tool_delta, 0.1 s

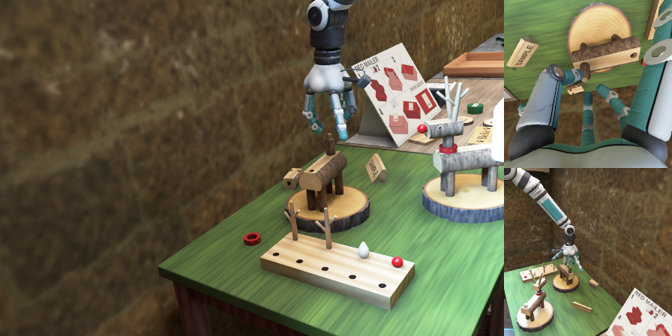R 133 337 1066, -7 100 2, -98 -8 17, 31, tips 0 -24 147, 112 -36 129, 14 19 147, -14 19 147, -111 -36 131. Base. Camera 544, -5 36 93, 99 13 0

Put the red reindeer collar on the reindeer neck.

R513513493495493487518t500491500i500500500m506508500r494508500l498499498
